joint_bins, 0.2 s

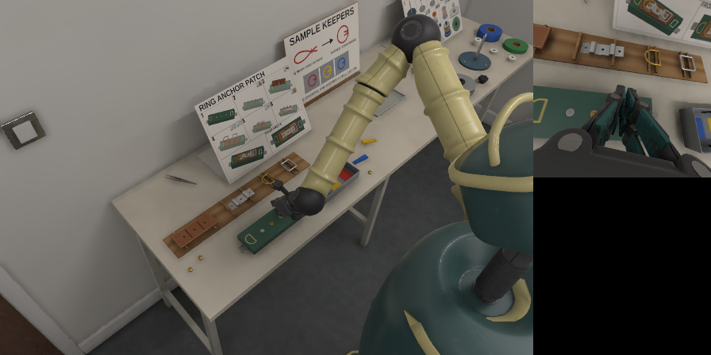R joints 119 27 39 133 -134 -65 130, 635 -117 864, 59 -12 -80, -19 -98 0, 3. Torso joints 629. Camera 69 470 1943, 48 -45 -75, -69 -73 0

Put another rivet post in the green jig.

126 128 127 128 126 127 129 0 128
